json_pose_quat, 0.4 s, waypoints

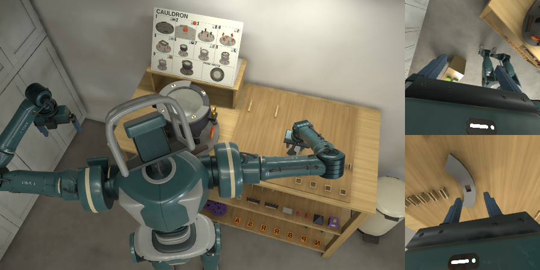R 314 -563 78, 18 -8 -98, 40 92 0, 50. L 299 364 403, 0 0 -100, 0 -100 0, 110. Base. Camera -483 -111 1469, 55 -3 -84, -10 -99 -4
{"right": {"position": [0.314, -0.563, 0.078], "rotation": [0.096, 0.202, 0.974, -0.020], "gripper": 0.050}, "left": {"position": [0.299, 0.364, 0.403], "rotation": [0.000, 1.000, 0.001, 0.000], "gripper": 0.110}, "base": [0.000, 0.000, 0.000]}

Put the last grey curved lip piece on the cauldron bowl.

{"right": {"position": [0.308, -0.570, 0.050], "rotation": [0.096, 0.201, 0.975, -0.021]}, "left": {"position": [0.299, 0.363, 0.403]}}
